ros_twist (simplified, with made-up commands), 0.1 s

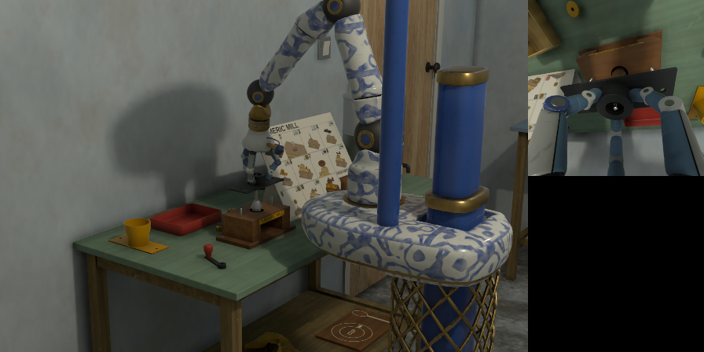R 428 19 177, 15 -12 -98, 69 73 1, 45, tips 0 -31 146, 26 15 146, -26 15 146. Base. Camera -856 1717 750, 57 -78 -26, -80 -60 0

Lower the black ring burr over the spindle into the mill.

twist: {linear: {x: 0.001, y: 0.008, z: -0.120}, angular: {x: 0.00, y: 0.00, z: 0.00}}
gripper: {position: 0.030}
thumb: {thumb_x: 0.000, thumb_y: 0.000, thumb_z: 0.000}
index: {index_x: 0.000, index_y: 0.000, index_z: 0.000}
middle: {middle_x: 0.000, middle_y: 0.000, middle_z: 0.000}
cmd_vel: {linear: {x: 0.000, y: 0.000}, angular: {z: 0.00}}
